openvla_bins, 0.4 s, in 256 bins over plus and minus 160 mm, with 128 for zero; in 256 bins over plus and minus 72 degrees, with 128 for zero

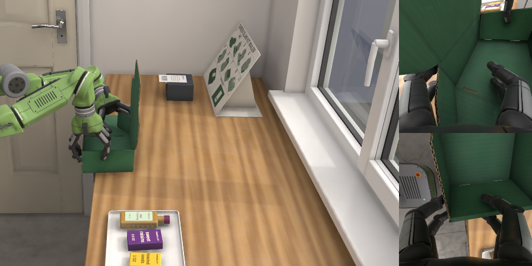R -339 67 1740, 3 85 52, 100 -7 5, 61, tips 19 -40 147, 18 37 146, -18 34 146, -18 -38 147. L -276 -17 1951, 51 75 -42, -85 36 -38, 77, tips 18 48 147, 18 -45 147, -18 -48 147, -18 61 147. Base. Camera 954, 7 -88 -47

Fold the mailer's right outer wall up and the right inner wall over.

128 128 129 129 127 128 125 128 127 128 128 130 128 128 129 129 128 127 127 124 96 176 165 132 145 160 128 128 128 128 125 128 128 128 128 128 121 129 128 128 128
